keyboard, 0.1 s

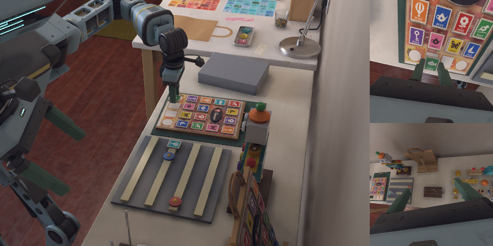R -189 499 541, 65 76 2, -3 5 -100, 110. L -43 895 1278, 0 100 1, -23 1 -97, 33. Base. Camera 951, -1 62 78, 100 1 0

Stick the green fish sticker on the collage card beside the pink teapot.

L> d1 f6 w1 x6
